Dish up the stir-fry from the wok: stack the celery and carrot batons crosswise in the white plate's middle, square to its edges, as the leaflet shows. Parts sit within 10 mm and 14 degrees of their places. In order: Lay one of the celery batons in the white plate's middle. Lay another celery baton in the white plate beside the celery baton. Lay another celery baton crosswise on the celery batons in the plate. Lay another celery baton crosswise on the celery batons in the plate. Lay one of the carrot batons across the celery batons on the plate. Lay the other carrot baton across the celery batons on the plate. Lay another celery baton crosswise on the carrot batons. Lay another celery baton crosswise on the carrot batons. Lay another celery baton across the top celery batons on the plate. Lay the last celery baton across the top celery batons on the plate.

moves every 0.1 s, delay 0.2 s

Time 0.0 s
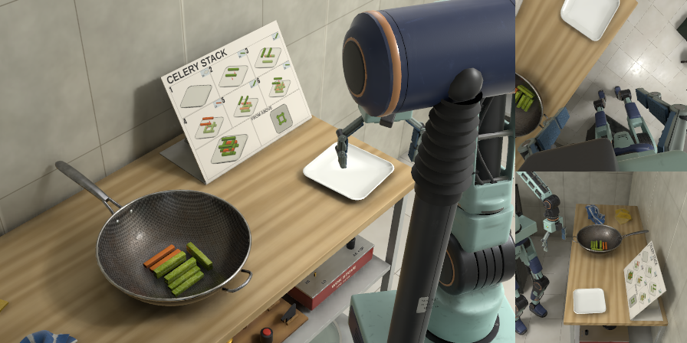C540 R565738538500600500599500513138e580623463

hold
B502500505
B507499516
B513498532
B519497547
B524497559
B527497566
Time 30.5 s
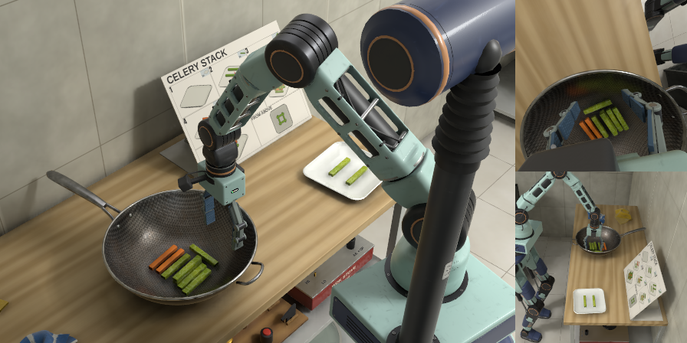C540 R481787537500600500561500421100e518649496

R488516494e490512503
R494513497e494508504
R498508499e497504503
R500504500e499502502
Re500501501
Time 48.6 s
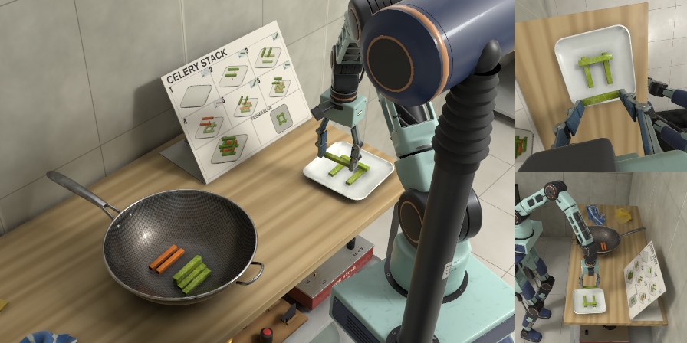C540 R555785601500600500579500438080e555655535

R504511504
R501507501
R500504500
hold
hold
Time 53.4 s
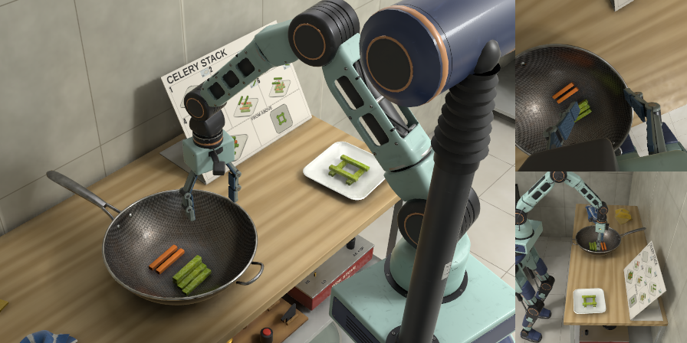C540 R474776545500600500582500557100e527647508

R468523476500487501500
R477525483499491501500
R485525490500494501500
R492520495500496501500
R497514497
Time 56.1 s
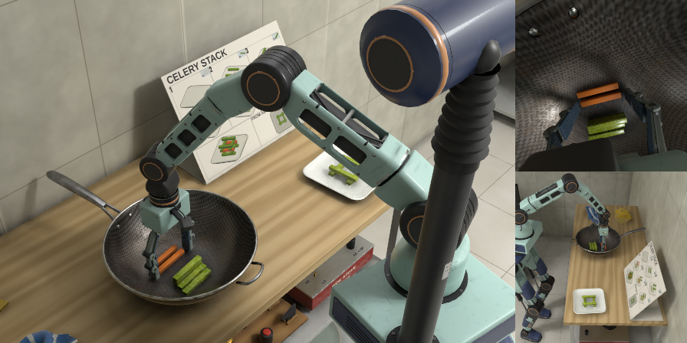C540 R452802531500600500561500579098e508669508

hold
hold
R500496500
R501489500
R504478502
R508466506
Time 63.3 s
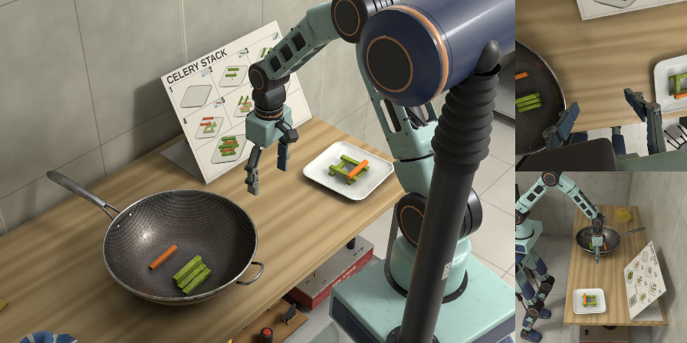C540 R506773567500600500563500578101e546643518

R453501471
R454502470
R454505470500499500500
R453507470
R454511471
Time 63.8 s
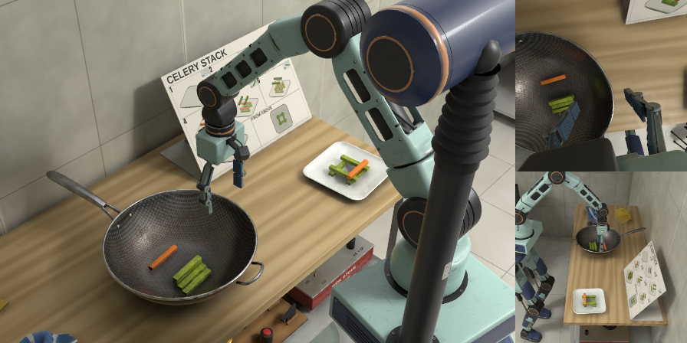C540 R480773552500600500562500578101e534645512

R456514472
R459519474500499501500
R466523479
R475525484
R484525490
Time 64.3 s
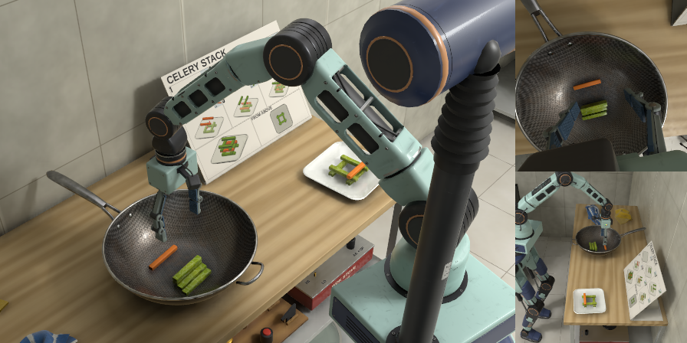C540 R455781537501600500561500579101e518655507

R492520495
R497513499
R499508500
R500504500
hold
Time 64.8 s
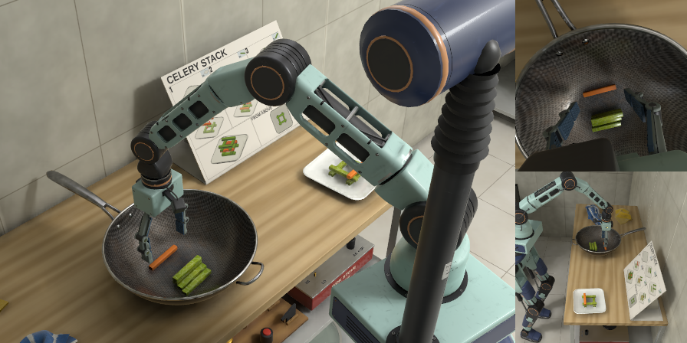C540 R449792533500600500561500579101e510665506

hold
R500503500
R500508500
R499513500
R498516501
R499516501
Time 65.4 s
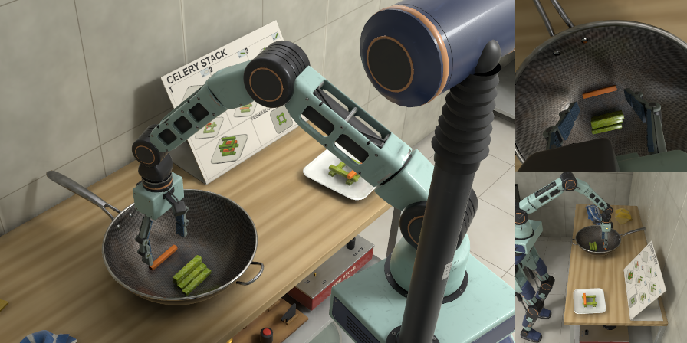C540 R449794533500600500561500579100e509666507

R500512500
R500508500
R500505500
hold
hold
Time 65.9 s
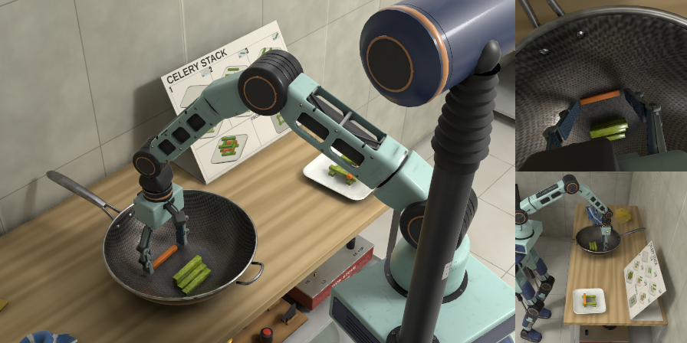C540 R449801534500600500561500579101e507671508

hold
R500500500500500500482
hold
hold
hold
hold
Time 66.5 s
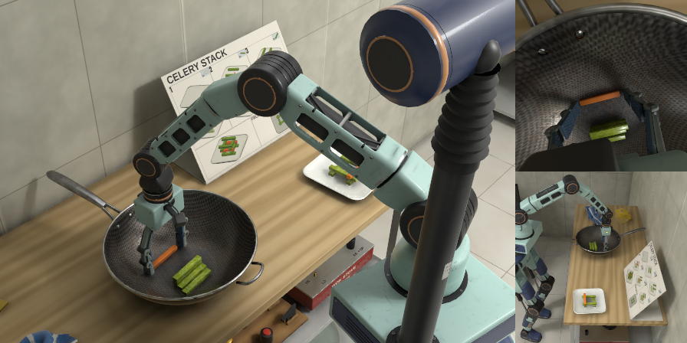C540 R449802534500600500561500579092e507671508

hold
R500497500
R501490500
R503478502
R507465506
R515460512
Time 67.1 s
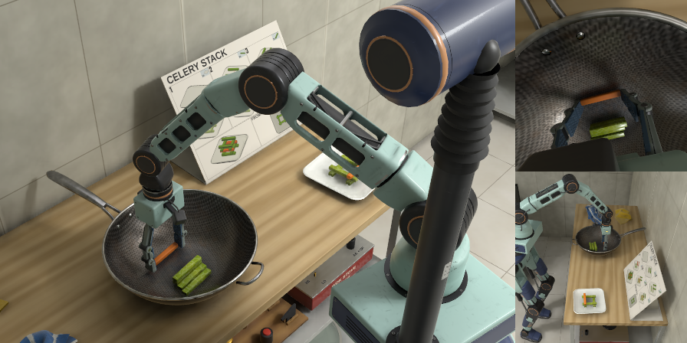C540 R449799534500600500561500579084e507670508

R524460518
R530464523
R534470526
R537476529500501500500
R539481530
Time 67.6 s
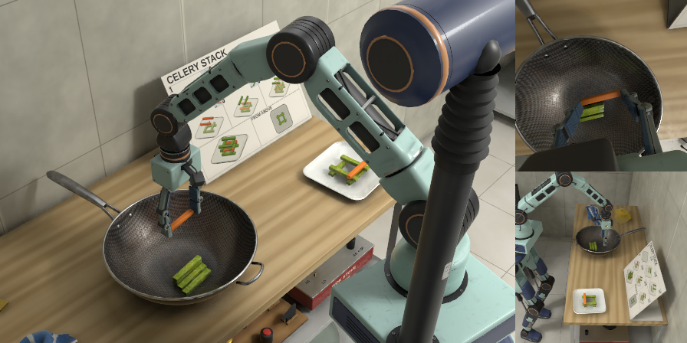C540 R461778542499600500561500579084e519655508

R541485532500501499500
R541489532
R542492532
R543495532
R542496533500501500500
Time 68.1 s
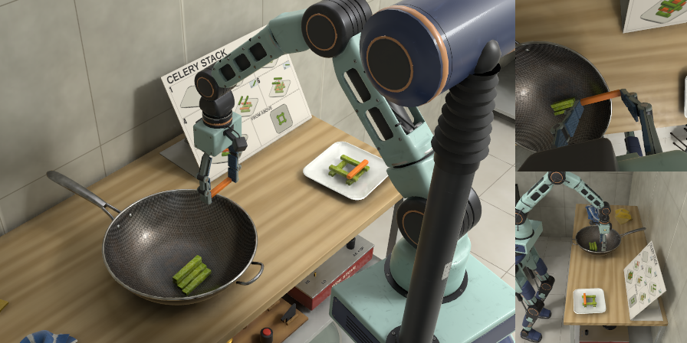C540 R483770559499600500562500578084e534646513

R542499532
R542500533
R542501533
R543503533500501499500
R542505532
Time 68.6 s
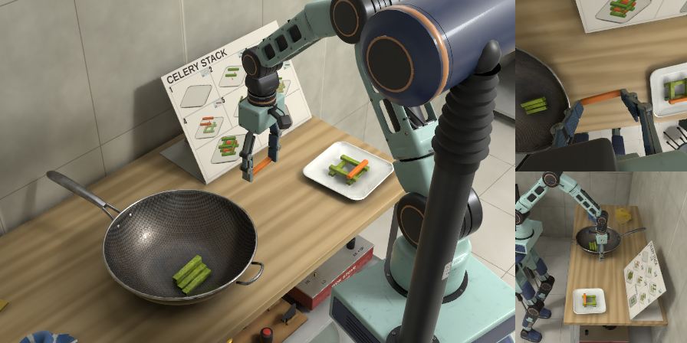C540 R506768576499600500563501578084e546644519

R541507532
R542508532
R542510531501501500500
R541512532
R541514531
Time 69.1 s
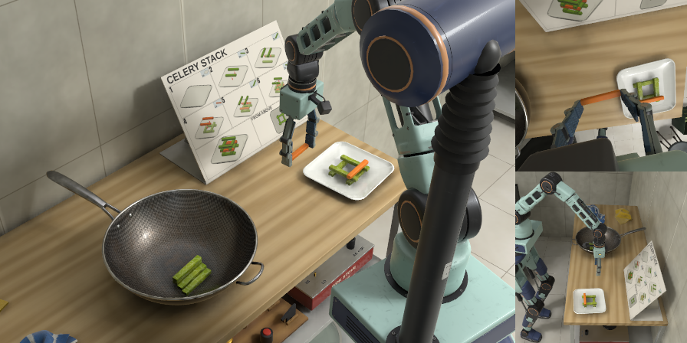C540 R530772593500600499563500577084e556647528

R540516530
R537517528
R531519525500501500500
R524519519
R518519514
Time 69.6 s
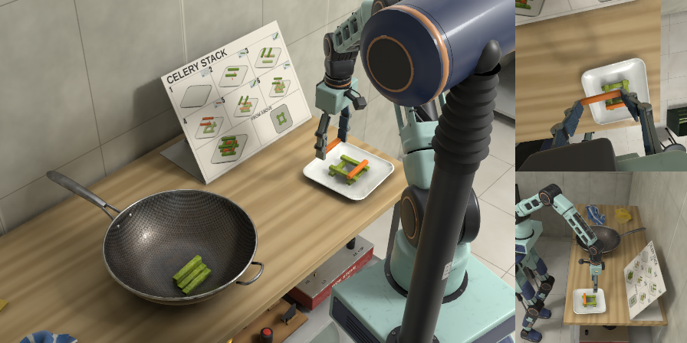C540 R552780608500600500564501577084e566656539

R511515509
R505511504
R502507501
R500504500
hold
